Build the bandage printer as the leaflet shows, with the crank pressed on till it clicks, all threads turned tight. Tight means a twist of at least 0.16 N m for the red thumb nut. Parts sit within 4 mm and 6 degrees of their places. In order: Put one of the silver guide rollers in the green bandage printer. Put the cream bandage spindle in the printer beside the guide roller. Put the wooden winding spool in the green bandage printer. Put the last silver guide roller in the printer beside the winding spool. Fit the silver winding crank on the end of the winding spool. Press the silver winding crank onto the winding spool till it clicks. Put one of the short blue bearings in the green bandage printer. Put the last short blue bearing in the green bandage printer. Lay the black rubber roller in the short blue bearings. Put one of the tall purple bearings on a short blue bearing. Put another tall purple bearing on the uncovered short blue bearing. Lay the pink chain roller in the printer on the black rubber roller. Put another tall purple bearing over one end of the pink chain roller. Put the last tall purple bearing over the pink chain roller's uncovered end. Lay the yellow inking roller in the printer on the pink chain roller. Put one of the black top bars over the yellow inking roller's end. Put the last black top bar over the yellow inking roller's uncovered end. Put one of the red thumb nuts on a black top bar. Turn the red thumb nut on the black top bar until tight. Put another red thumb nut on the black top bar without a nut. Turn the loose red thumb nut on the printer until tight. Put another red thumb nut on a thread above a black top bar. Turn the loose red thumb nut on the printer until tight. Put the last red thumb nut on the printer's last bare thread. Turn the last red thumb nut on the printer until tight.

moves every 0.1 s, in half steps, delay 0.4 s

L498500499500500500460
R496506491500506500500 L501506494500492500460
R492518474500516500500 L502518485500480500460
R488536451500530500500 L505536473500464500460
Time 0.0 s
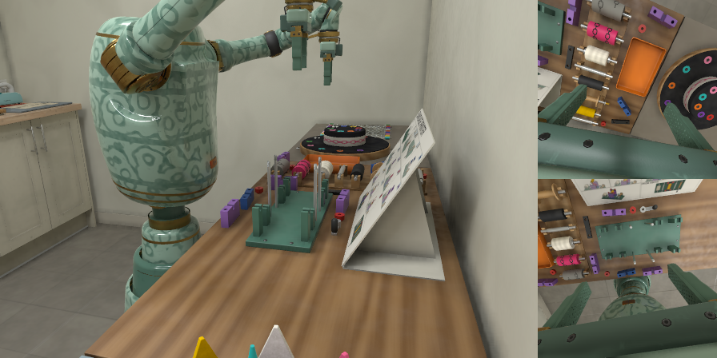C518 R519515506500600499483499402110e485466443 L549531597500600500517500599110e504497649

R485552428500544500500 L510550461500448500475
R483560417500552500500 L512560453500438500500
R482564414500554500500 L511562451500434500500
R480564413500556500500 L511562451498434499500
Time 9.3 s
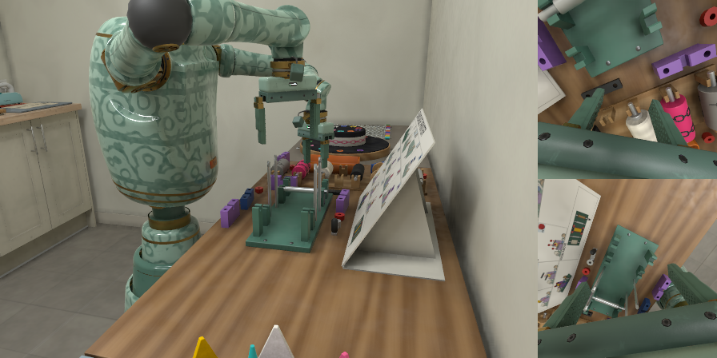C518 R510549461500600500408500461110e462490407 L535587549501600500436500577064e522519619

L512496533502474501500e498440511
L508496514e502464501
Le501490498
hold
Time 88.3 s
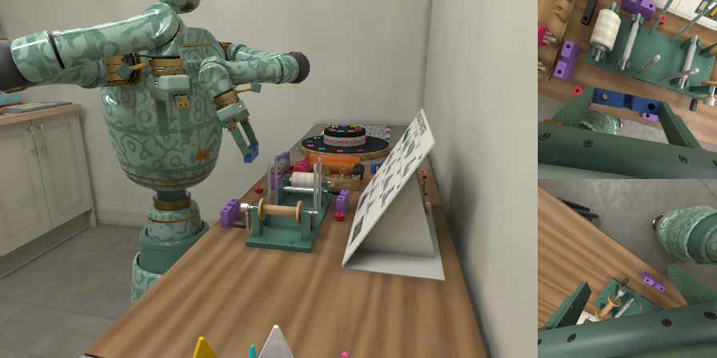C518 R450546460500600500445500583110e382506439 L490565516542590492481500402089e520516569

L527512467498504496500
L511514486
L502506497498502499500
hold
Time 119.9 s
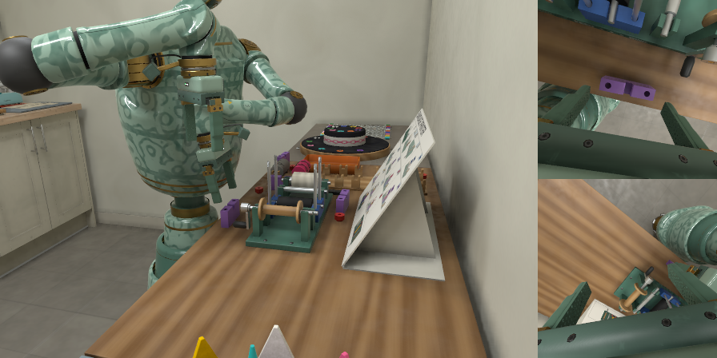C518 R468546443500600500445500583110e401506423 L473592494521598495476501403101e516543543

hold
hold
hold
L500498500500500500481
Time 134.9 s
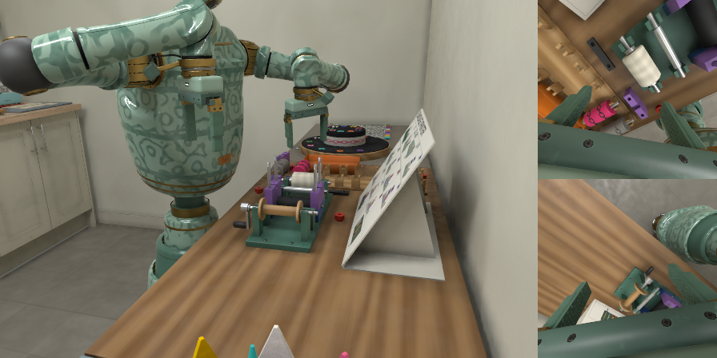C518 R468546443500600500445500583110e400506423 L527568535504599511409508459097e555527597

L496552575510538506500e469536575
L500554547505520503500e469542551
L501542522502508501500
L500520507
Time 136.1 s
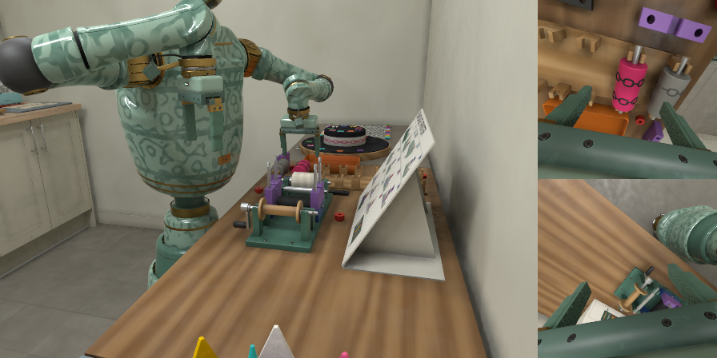C518 R468546443500600500445500583110e401506423 L525587573506598521404500528089e547538630

L500522504
L499506502500500500500
hold
L500498500
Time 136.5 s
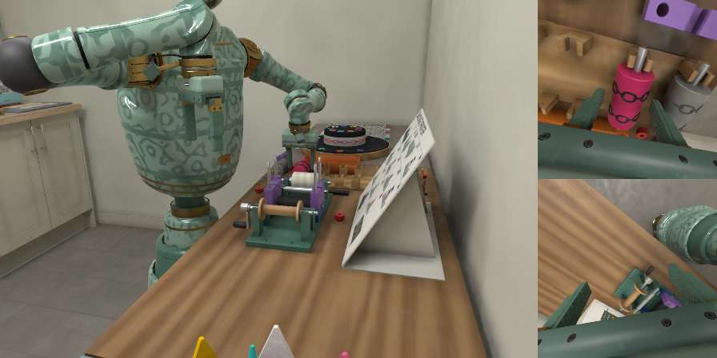C518 R468546443500600500445500583110e401506423 L526597575506598521404500528064e541545634

L500498500500500500477
hold
L500500500
hold
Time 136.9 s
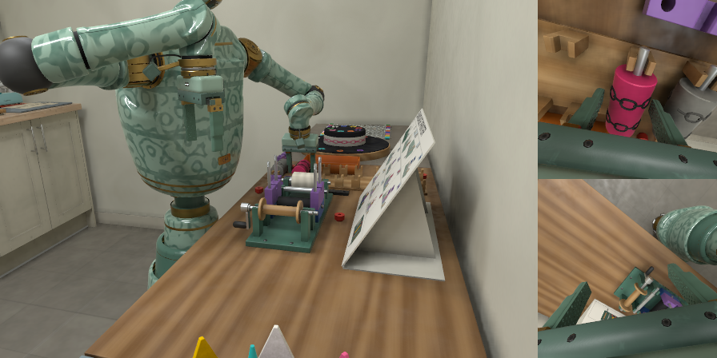C518 R468546443500600500445500583110e401506423 L526601576506598521404500528064e540546635

L500496500
L500478500500500500492
L500456500
L498438499
L499428495501496498500
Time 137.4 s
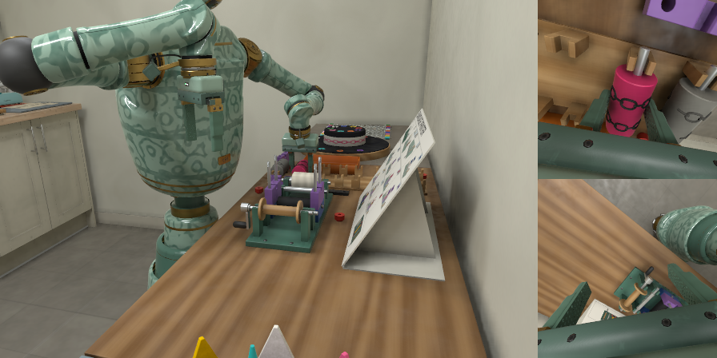C518 R468546443500600500445500583110e401506423 L526601576506598521404500528048e540546635

L496424476500486500500
L491428453497474501500
L489442425496460500500
L487456406494450499500
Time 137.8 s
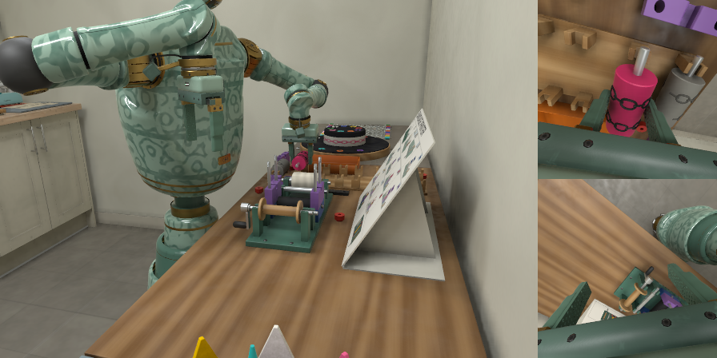C518 R468546443500600500445500583110e401506423 L526591576506598521404500527048e543541634

L487464398494444499500e523476397
L485466397494442499500
L484466396495442501500
L485466395496442502500
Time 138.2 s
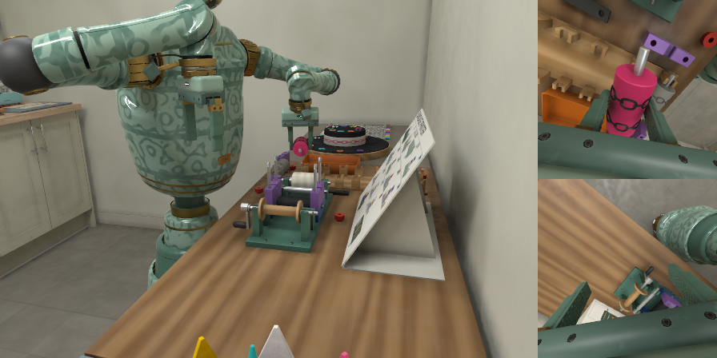C518 R468546443500600500445500583110e401506423 L524578564502598519400501504048e552531622

L485466395497442501500
L485468395497442501500
L485468397499442502500e485476418
L485468397498442503500e480476422
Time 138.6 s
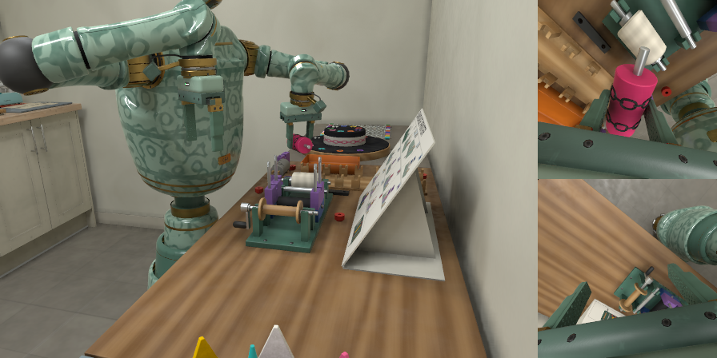C518 R468546443500600500445500583110e401506423 L522572545496599516405502468048e556525600

L485468395500442504500e474474421
L485472397502444504500e470472423
L487488410502450504500
L491508427501460503500
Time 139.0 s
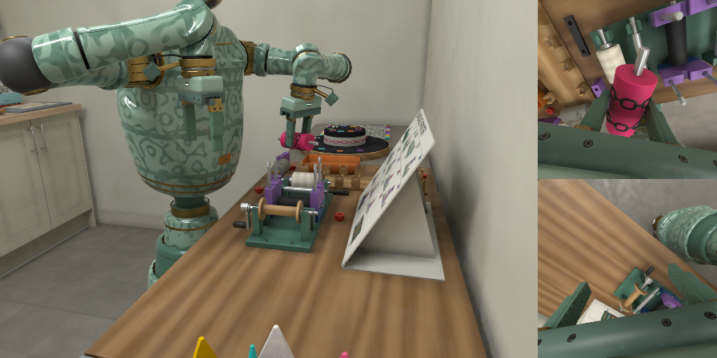C518 R468546443500600500445500583110e401506423 L519565522489599513428501431048e554518581

L495528455499474502500
L496540479499488502500
L500528493500496500500
L501510498
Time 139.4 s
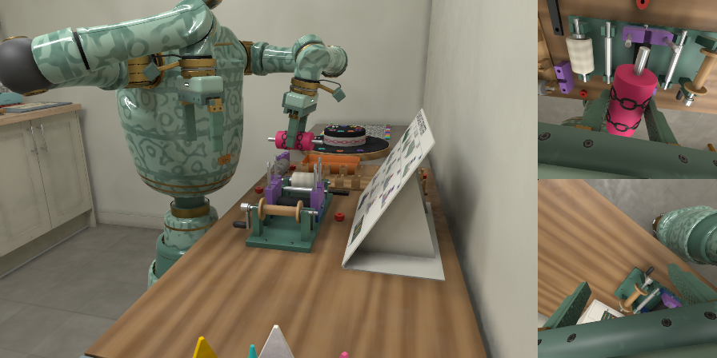C518 R468546443500600500445500583110e401506423 L516560499482598508464501407048e548512565

hold
L499498502
L499500502
L499512502499498502500
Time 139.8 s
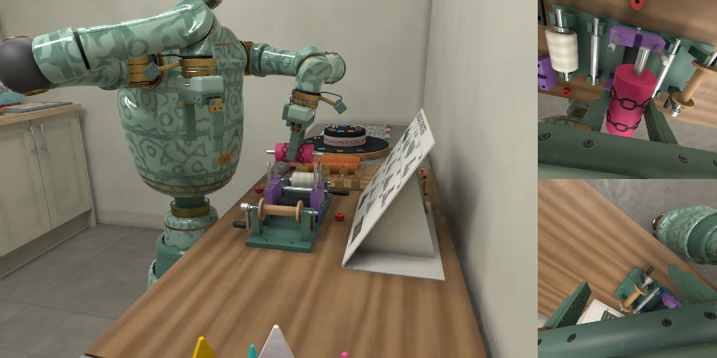C518 R468546443500600500445500583110e401506423 L516567495481598507472502404048e545516561

L501526503498498503500
L501542503
L501556503
L499562502
L497558501
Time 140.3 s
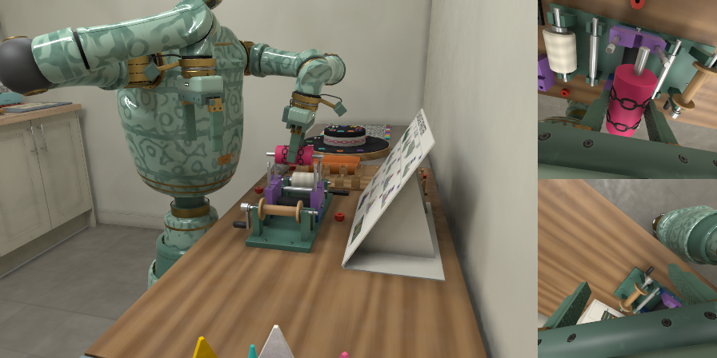C518 R468546443500600500445500583110e401506423 L516569495480598506473501404048e545517561

L499546502
L500534500
L500526500
L497520501
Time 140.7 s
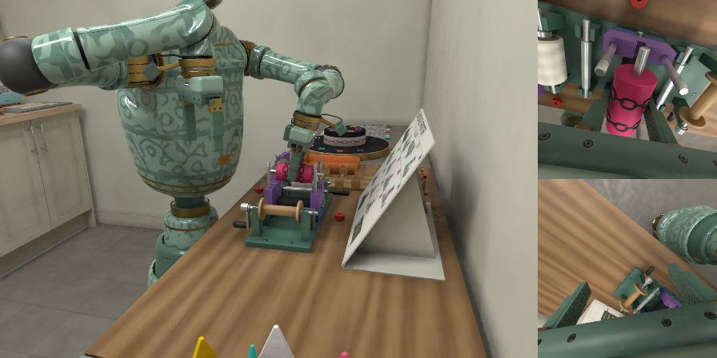C518 R468546443500600500445500583110e401506423 L516581495479598506473500404048e544526562

L499510502
hold
hold
L499500502502500501540
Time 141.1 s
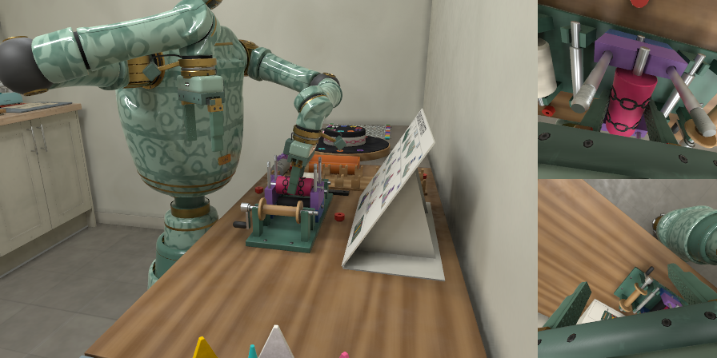C518 R468546443500600500445500583110e401506423 L516589495479598506473500404048e542531562

L499500502502500501540
L500500500500500500540
L500500500500500500516
hold
hold
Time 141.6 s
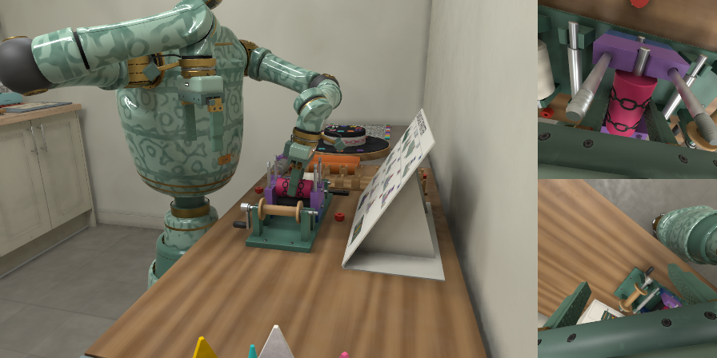C518 R468546443500600500445500583110e401506423 L516590495480598506473500404056e542532562

L499494502
L499474502
L500452504500496500500
L498432518504486498500
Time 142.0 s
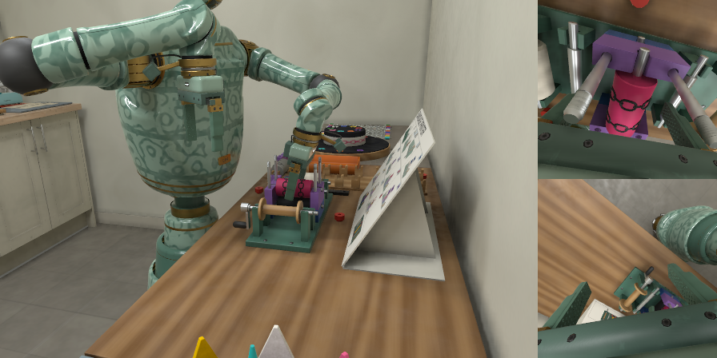C518 R468546443500600500445500583110e401506423 L516590495480598507473501404102e542532562

L495426535509474494500
L493442554512458488500
L489468571516444486500
L489490580517438484500
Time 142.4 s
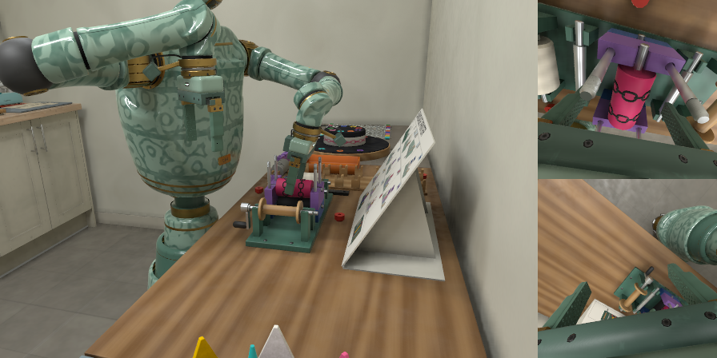C518 R468546443500600500445500583110e401506423 L516586495480598506473501404102e543529562

L489504583518436483500
L490510581516436482500
L489510580514436481500
L488510582511436481500
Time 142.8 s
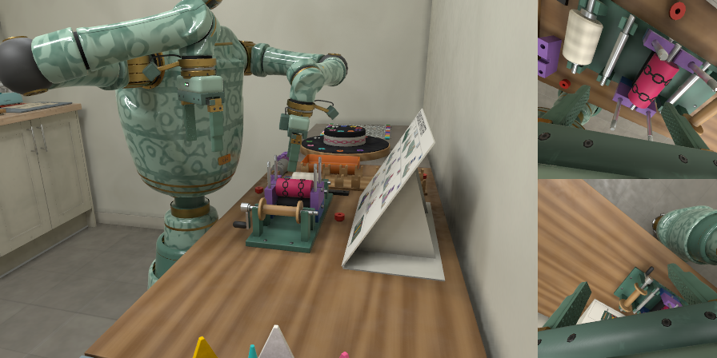C518 R468546443500600500445500583110e401506423 L514573504484598508497507400102e549516568

L489510583510436480500
L489512583508434479500
L489514580508436479500e501472517
L491526576507442481500
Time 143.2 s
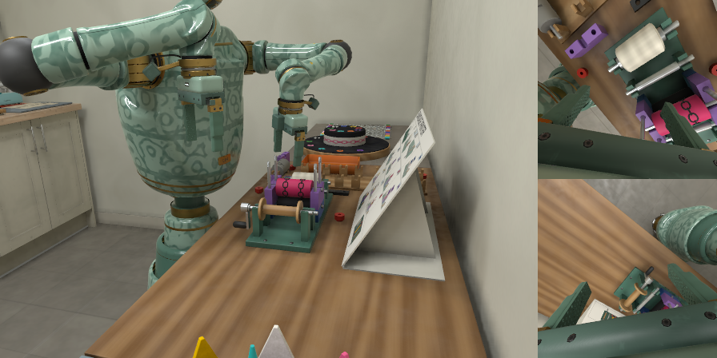C518 R468546443500600500445500583110e401506423 L512574523494599513550514414102e553507576

L493540569504450482500
L494548548503468488500
L498546527503486495500
L500530512501496498500
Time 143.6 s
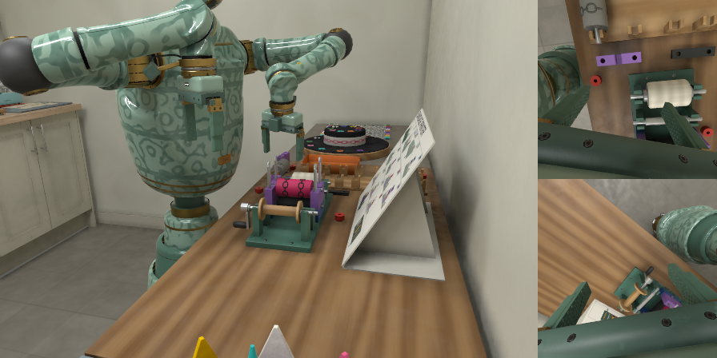C518 R468546443500600500445500583110e401506423 L510577538501599517582509443102e554499581

hold
L499500502500500500500
hold
L500502500
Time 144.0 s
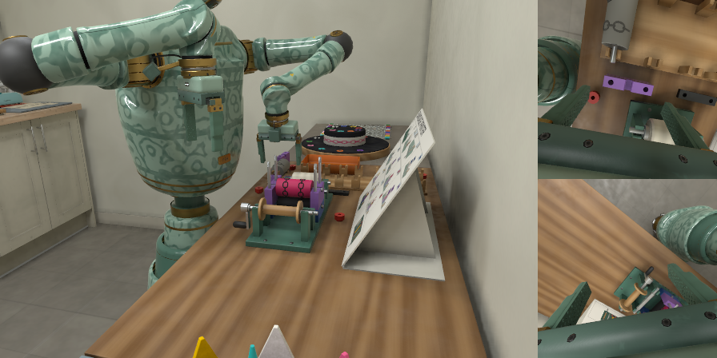C518 R468546443500600500445500583110e400506423 L509586550507598521596500471102e554502582

L502516501
L504530505
L505540508500498500500
L504544509
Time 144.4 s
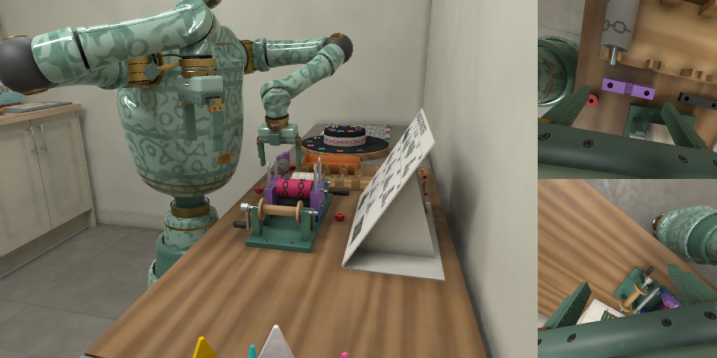C518 R468546443500600500445500583110e401506423 L509588551507598521596499472102e555503582

L502540508
L501528505
L501514503
hold
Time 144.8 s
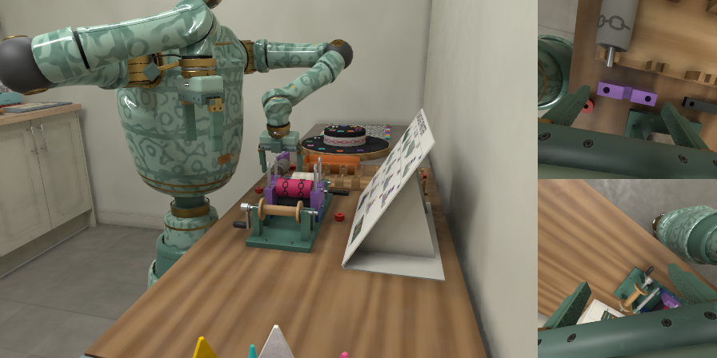C518 R468546443500600500445500583110e401506423 L510595552507598521596500472102e555508583

hold
hold
L500500500500500500480
hold
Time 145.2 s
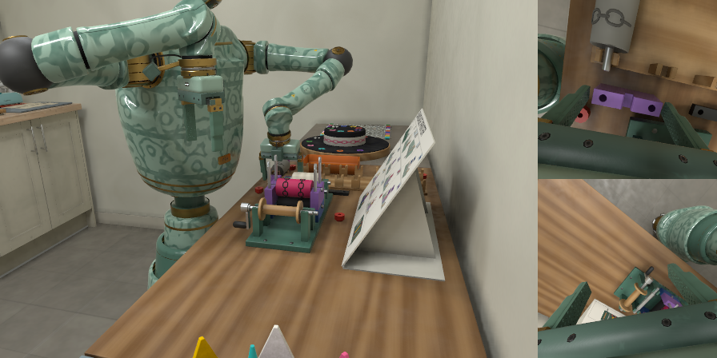C518 R468546443500600500445500583110e401506423 L510600553507598521596500472102e555513583

hold
hold
L499488502
L499468502500500500492e503480507
L499440497498498499500
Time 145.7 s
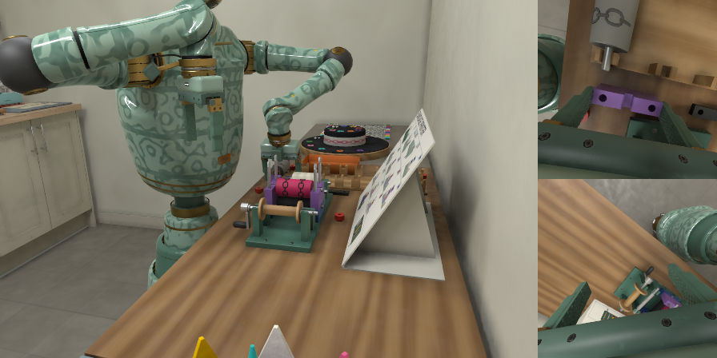C518 R468546443500600500445500583110e401506423 L510600553506598521596500472089e555513583

L499416490498492499500
L496404479498482499500
L493404465497472501500
L490410452496460500500
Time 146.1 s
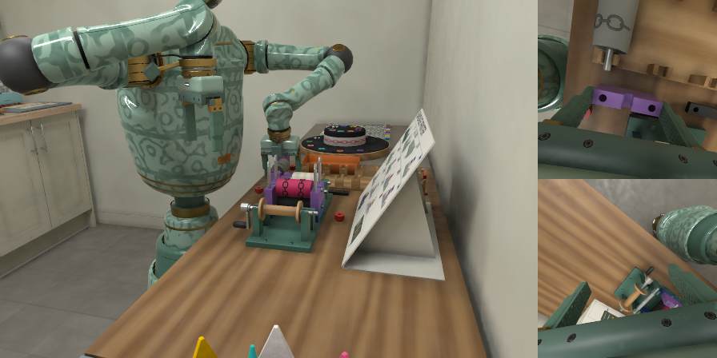C518 R468546443500600500445500583110e401506423 L510596553506598521596500472089e555511584

L489420437496448500500
L490434428496440500500
L488448424495436501500e479462473
L488458424495436501500
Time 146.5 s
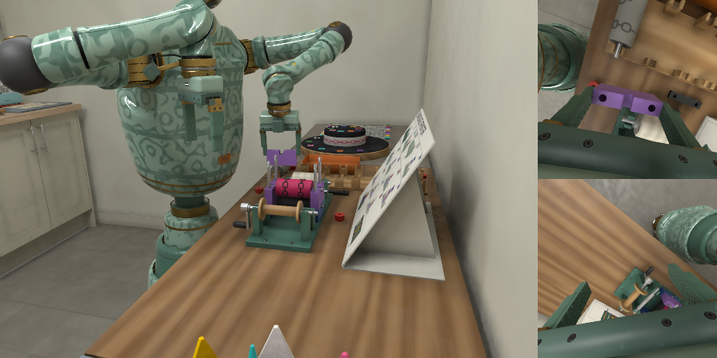C518 R468546443500600500445500583110e401506423 L509576547504598519599498488089e554495584

L488462424497436501500
L488462424499436502500
L488462424500438504500
L488464424500438504500
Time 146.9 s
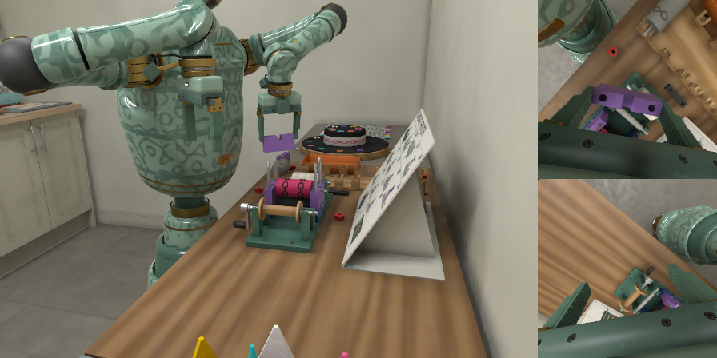C518 R468546443500600500445500583110e401506423 L507564534497599516596498527089e549482578

L489464425502436504500
L489476430502440504500
L488494439502448504500e486514466
L492516455502464504500e499532471
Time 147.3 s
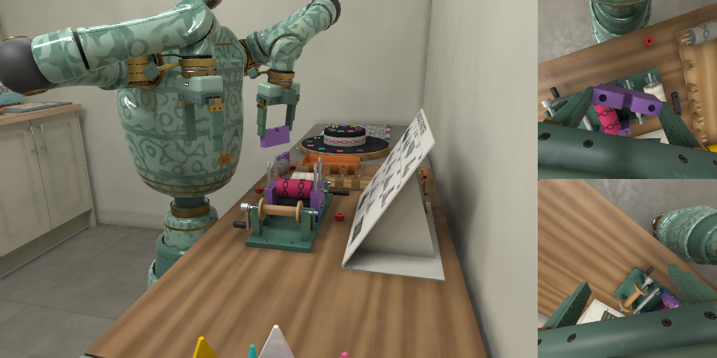C518 R468546443500600500445500583110e401506423 L505555517489599512573500569089e543476570

L496536476501480503500e504534479
L498536492500492500500
hold
hold
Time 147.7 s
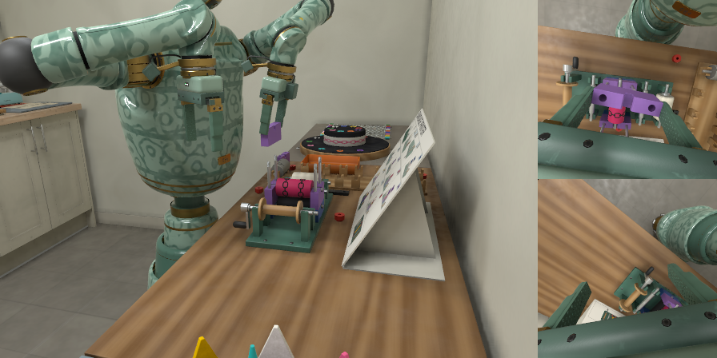C518 R468546443500600500445500583110e401506423 L502551501481598507533499594089e537474562

hold
hold
L503508502499498502500
L504516500
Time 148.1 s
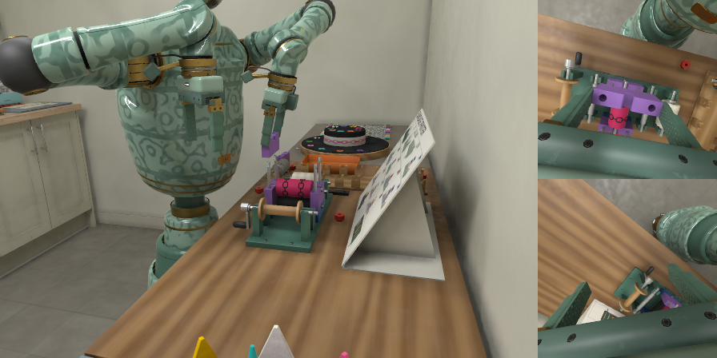C518 R468546443500600500445500583110e401506423 L502557498480598506527499596089e537479559

L504516500
L502514501
L500522500
L499532502
L500544500
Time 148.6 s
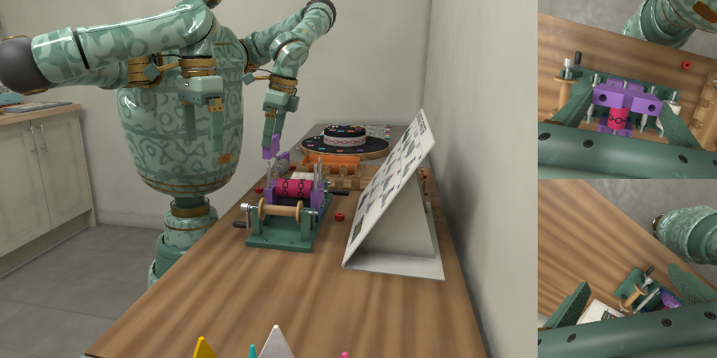C518 R468546443500600500445500583110e401506423 L502558499480598506527500596089e538480559

L500552500
L499552502
L499544502
L499532502
